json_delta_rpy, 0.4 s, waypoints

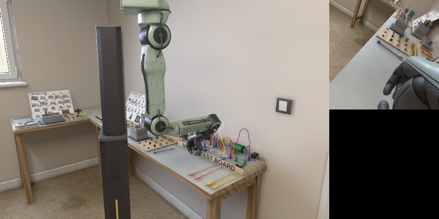R 332 185 70, -6 -7 -100, -38 92 -4, 5, tips 22 39 128, 24 74 131, 8 52 90, -14 49 80. Base. Camera -58 -1091 671, 16 96 -23, 99 -16 0

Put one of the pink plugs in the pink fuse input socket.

{"arm": {"position": {"x": 6.6, "y": -119.2, "z": -52.5}, "rotation": {"roll": -7.1, "pitch": 22.6, "yaw": 2.7}, "grip": 0.05, "thumb": {"thumb_x": 0.1, "thumb_y": -0.1, "thumb_z": 0.4}, "index": {"index_x": -0.3, "index_y": -0.4, "index_z": -0.1}, "middle": {"middle_x": 0.0, "middle_y": 0.1, "middle_z": 0.2}, "ring": {"ring_x": 0.0, "ring_y": 0.4, "ring_z": -0.3}}}
